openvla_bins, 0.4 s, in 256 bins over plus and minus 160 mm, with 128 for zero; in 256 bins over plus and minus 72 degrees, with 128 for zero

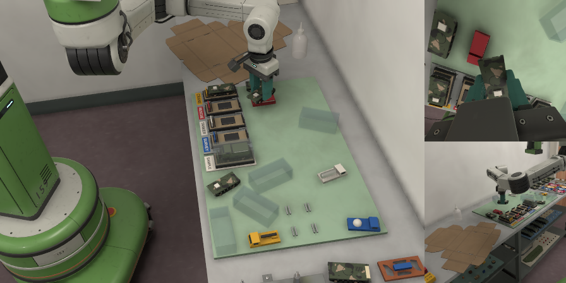R 144 -147 1313, 9 69 71, 64 51 -57, 38. Base. Camera 935, -8 -70 -71

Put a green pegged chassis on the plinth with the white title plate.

63 157 112 131 161 162 80 128 128 128
